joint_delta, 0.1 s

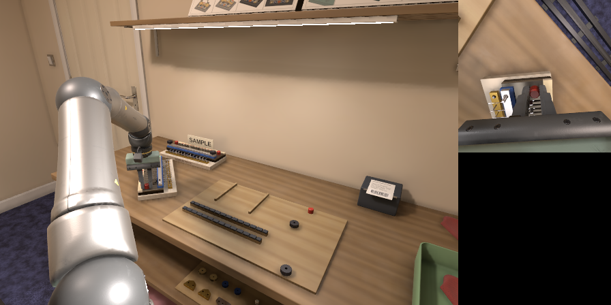R joints -60 55 -25 69 23 60 165, 491 468 854, 0 0 -100, -74 68 0, 17. Torso joints 487. Base. Camera -75 -264 1343, 77 51 -38, 55 -83 0

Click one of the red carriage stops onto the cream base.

R500500500500500500500510
